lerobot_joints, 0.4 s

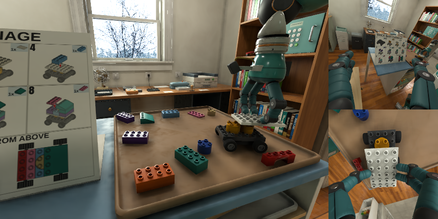R joints 69 124 -80 128 -76 63 -113, 254 -468 955, 1 4 -100, 64 -76 -2, 50, tips 0 -34 133, 12 34 134, -12 33 134. L joints 19 63 43 88 -59 88 -121, 421 456 1199, 58 -79 -19, -76 -61 22, 126, tips 0 75 145, 12 -74 147, -12 -74 147. Torso joints 481. Base. Head -45 17. Camera 174 -66 1081, 67 -68 -29, -71 -70 0
{"right_j1.pos": 69.0, "right_j2.pos": 124.2, "right_j3.pos": -80.4, "right_j4.pos": 127.7, "right_j5.pos": -75.5, "right_j6.pos": 63.0, "right_j7.pos": -113.0, "right_grip.pos": 40, "right_thumb_x.pos": 0.0, "right_thumb_y.pos": -33.9, "right_thumb_z.pos": 132.8, "right_index_x.pos": 11.5, "right_index_y.pos": 33.7, "right_index_z.pos": 133.8, "right_middle_x.pos": -11.5, "right_middle_y.pos": 33.3, "right_middle_z.pos": 134.0, "left_j1.pos": 18.5, "left_j2.pos": 62.7, "left_j3.pos": 42.6, "left_j4.pos": 88.3, "left_j5.pos": -58.8, "left_j6.pos": 88.1, "left_j7.pos": -121.3, "left_grip.pos": 100, "left_thumb_x.pos": 0.0, "left_thumb_y.pos": 75.2, "left_thumb_z.pos": 145.4, "left_index_x.pos": 11.5, "left_index_y.pos": -74.1, "left_index_z.pos": 146.5, "left_middle_x.pos": -11.5, "left_middle_y.pos": -74.1, "left_middle_z.pos": 146.5, "t1.pos": 480.5, "forward.pos": 0.0, "left.pos": 0.0, "turn_left.pos": 0.0, "pan.pos": -45.3, "tilt.pos": 17.0}

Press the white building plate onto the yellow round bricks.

{"right_j1.pos": 69.4, "right_j2.pos": 119.3, "right_j3.pos": -77.2, "right_j4.pos": 128.4, "right_j5.pos": -78.6, "right_j6.pos": 65.3, "right_j7.pos": -105.6, "right_grip.pos": 6, "right_thumb_x.pos": 0.0, "right_thumb_y.pos": -11.0, "right_thumb_z.pos": 123.3, "right_index_x.pos": 11.5, "right_index_y.pos": 12.0, "right_index_z.pos": 125.9, "right_middle_x.pos": -11.5, "right_middle_y.pos": 12.6, "right_middle_z.pos": 125.8, "left_j1.pos": 18.5, "left_j2.pos": 62.7, "left_j3.pos": 42.7, "left_j4.pos": 88.3, "left_j5.pos": -58.8, "left_j6.pos": 88.1, "left_j7.pos": -121.3, "left_grip.pos": 100, "left_thumb_x.pos": 0.0, "left_thumb_y.pos": 75.2, "left_thumb_z.pos": 145.4, "left_index_x.pos": 11.5, "left_index_y.pos": -74.1, "left_index_z.pos": 146.5, "left_middle_x.pos": -11.5, "left_middle_y.pos": -74.1, "left_middle_z.pos": 146.5, "t1.pos": 480.5, "forward.pos": 0.0, "left.pos": 0.0, "turn_left.pos": 0.0, "pan.pos": -45.3, "tilt.pos": 17.0}
